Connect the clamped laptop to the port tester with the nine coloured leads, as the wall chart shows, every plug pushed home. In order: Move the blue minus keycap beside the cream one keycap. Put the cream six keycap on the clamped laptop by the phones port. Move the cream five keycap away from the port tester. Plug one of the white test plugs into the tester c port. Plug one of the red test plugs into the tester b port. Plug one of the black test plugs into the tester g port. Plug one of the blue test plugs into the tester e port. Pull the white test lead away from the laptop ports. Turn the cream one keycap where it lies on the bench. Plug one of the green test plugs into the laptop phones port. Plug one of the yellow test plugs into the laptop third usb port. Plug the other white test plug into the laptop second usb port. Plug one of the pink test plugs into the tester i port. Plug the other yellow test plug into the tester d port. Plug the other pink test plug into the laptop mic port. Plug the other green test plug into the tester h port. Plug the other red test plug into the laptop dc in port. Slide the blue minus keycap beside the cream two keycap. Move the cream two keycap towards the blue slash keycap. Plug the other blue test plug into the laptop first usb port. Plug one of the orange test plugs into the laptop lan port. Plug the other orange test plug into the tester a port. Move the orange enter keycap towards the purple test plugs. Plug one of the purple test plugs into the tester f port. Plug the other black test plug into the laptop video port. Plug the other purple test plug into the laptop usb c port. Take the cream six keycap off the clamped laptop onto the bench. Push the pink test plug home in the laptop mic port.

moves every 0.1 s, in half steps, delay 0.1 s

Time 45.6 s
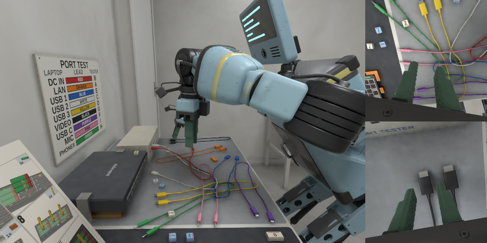C514 R485592521466594497491500600030e558531574 L504548386497600501537500593025e555516331

R494520500
R498510498
hold
R500504500
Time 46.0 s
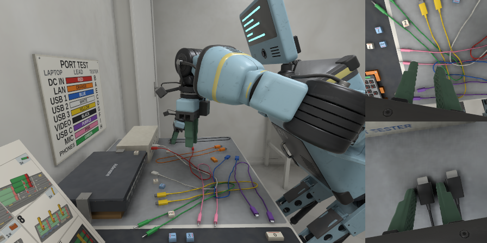C514 R483595521466594497491500600030e558532574 L504548386496600501537500593025e555516331

R500504500500500500470
hold
hold
hold
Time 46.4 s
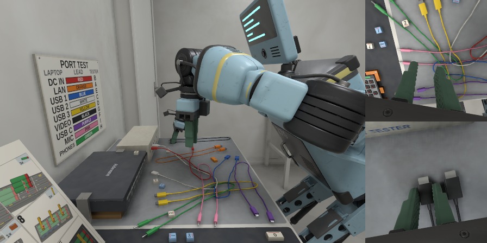C514 R483595521466594497491500600019e558532574 L504548386497600501537500593025e555516331

hold
hold
R500482498e502484500
R498456496500502500500
R490424495500508500500
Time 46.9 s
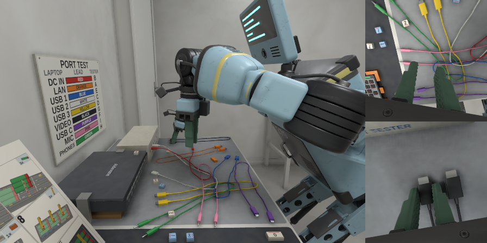C514 R483592521466594497491500600019e558529574 L504547386497600501537500593025e555515330

R480416493500512498500
R451448483502514498500
R430496473502514498500
R443522480500508500500
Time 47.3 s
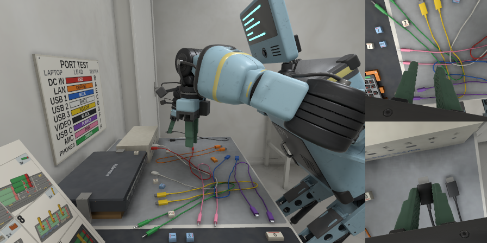C514 R476580518467594501500499600019e550525565 L504548386496600501537500593025e555515330

R468524494
R488514501
hold
R500500500
